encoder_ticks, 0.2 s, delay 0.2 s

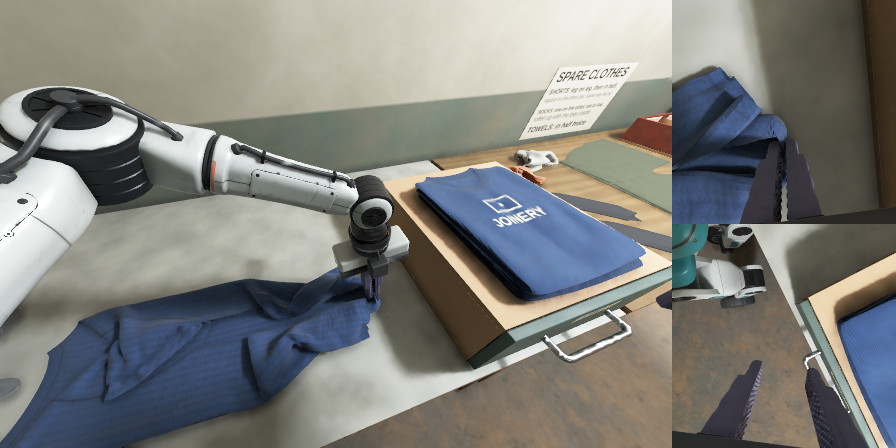R joints 168 80 -122 131 -49 115 -15, 232 -329 1087, 0 0 -100, 95 -31 0, 49. L joints 102 1 -113 88 102 -61 99, 421 -81 835, 4 -13 -99, 28 -95 14, 6. Torso joints 316. Base. Head 0 43. Camera 153 0 1290, 73 0 -68, 0 -100 0
3963,2961,663,3543,1491,3359,1876,49,3209,2060,765,3054,3214,1359,3175,6,316,0,0,2048,2047,2538

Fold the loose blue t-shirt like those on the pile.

3963,2962,662,3542,1490,3359,1876,49,3203,2047,765,3033,3220,1347,3167,7,316,0,0,2048,2046,2538
